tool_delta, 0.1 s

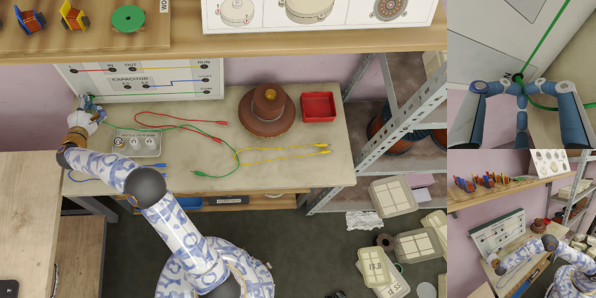R -452 1073 586, -4 40 91, 2 92 -40, 5, tips 0 -9 129, 9 7 130, -9 7 131. Base. Camera 1129, 0 93 36, 100 1 0

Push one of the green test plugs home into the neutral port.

R501502502500500500495t500509496i485490490m514491490 B501500499
